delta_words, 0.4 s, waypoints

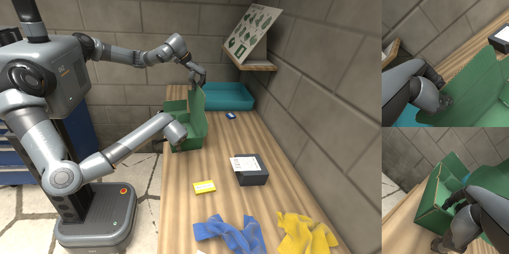R -23 593 671, 17 97 19, -6 -19 98, 41, tips 17 7 124, 27 85 125, 6 43 74, -13 40 66. L 49 392 858, 0 100 -1, -100 0 -6, 0, tips 18 -38 123, 24 -52 126, 6 -51 124, -13 -47 120. Base. Camera 662, 3 59 80, 100 -5 0

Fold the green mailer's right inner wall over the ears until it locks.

R right 7 down 11 near 5 tipnear 1 ccw 2 close 3t500501500i500494501m500500500r500500500 L right 1 down 5 tipaway 0t502469484i497529485m500502500r500502499 B500500500
